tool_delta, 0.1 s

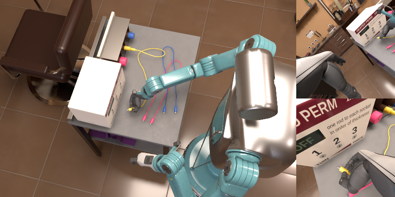R -142 1608 571, -33 65 -68, -35 59 73, 1, tips 18 35 106, 18 56 109, 7 45 62. L -56 1427 276, 2 100 -1, 97 -2 -24, 96, tips 15 12 123, 21 -106 124, 4 -106 125. Base. Camera 1655, -4 93 37, 100 4 0

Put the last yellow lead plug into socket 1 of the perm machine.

R510491510494510524499t503513492i505482487m500501500 L500500500 B500500500
